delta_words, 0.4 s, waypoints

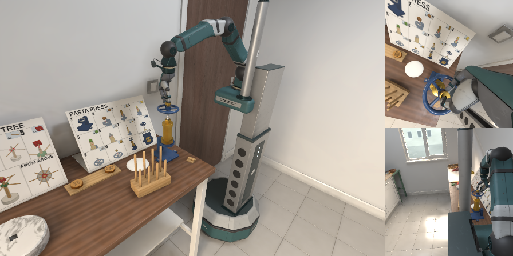R -94 349 953, 29 80 -52, -39 60 70, 8, tips 15 33 123, 16 68 125, 6 43 68. Base. Camera 1528, 4 45 89, 100 -8 0

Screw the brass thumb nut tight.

R left 3 near 5 ccw 51 close 2t500501500i500497500m500500501 B500500500
